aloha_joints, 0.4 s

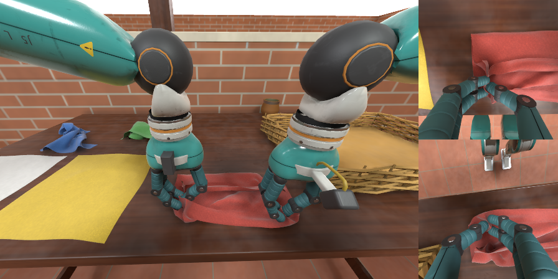R joints 76 54 -82 118 74 -77 -5, 364 -136 24, 1 0 -100, 4 100 0, 0, tips 0 -8 146, 12 7 147, -12 7 147. L joints 85 40 -87 106 -102 74 -7, 388 55 23, 0 0 -100, -4 -100 0, 0, tips 0 5 142, 12 -6 144, -12 -6 144. Torso joints 479. Base. Head 0 29. Camera 199 0 260, 88 0 -48, 0 -100 0
[1.479, 0.693, -1.519, 1.851, -1.779, 1.292, -0.114, 0.00, 0.000, 0.005, 0.142, 0.012, -0.006, 0.144, -0.012, -0.006, 0.144, 1.331, 0.936, -1.430, 2.060, 1.285, -1.337, -0.093, 0.00, 0.000, -0.008, 0.146, 0.012, 0.007, 0.147, -0.012, 0.007, 0.147, 0.479, 0.000, 0.000, 0.000, 0.001, 0.500]

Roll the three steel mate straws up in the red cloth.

[1.481, 0.697, -1.518, 1.861, -1.777, 1.295, -0.109, 0.00, 0.000, -0.001, 0.140, 0.012, 0.000, 0.142, -0.012, -0.001, 0.143, 1.335, 0.939, -1.427, 2.063, 1.290, -1.341, -0.092, 0.00, 0.000, 0.002, 0.142, 0.012, -0.003, 0.144, -0.012, -0.002, 0.144, 0.479, 0.000, 0.000, 0.000, 0.001, 0.500]
